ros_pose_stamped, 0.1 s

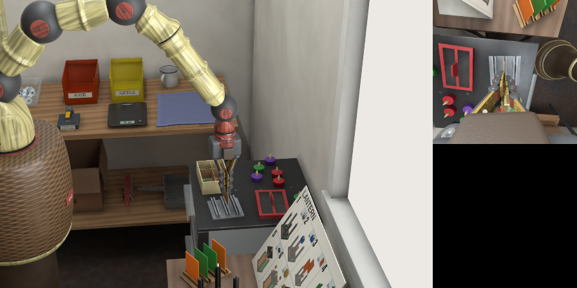R 667 123 83, 1 0 -100, -94 -35 -1, 1. Camera 864 -1671 1255, -11 86 -49, 99 12 0
pose: {position: {x: 0.6671, y: 0.1226, z: 0.0827}, orientation: {x: -0.822, y: 0.569, z: -0.005, w: 0.002}}
gripper: {position: 0.0006}

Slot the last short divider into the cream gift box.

pose: {position: {x: 0.6610, y: 0.1349, z: 0.1055}, orientation: {x: -0.860, y: 0.511, z: -0.008, w: -0.001}}
gripper: {position: 0.0000}
